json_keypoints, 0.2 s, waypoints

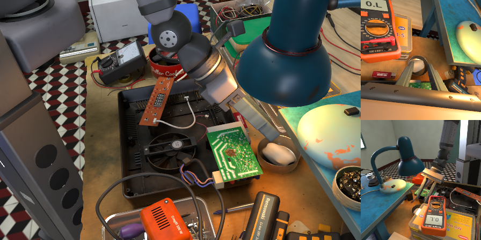R 146 -529 95, 20 -62 -75, -80 -55 24, 45. Camera -323 -656 562, 59 43 -68, 52 -85 -9
{"arm": {"points": [121.8, -453.9, 185.2, 172.2, -511.0, 86.9, 120.1, -546.7, 102.5]}}

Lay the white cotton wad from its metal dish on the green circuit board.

{"arm": {"points": [124.3, -466.6, 165.4, 173.1, -522.9, 65.9, 122.9, -560.2, 83.6]}}
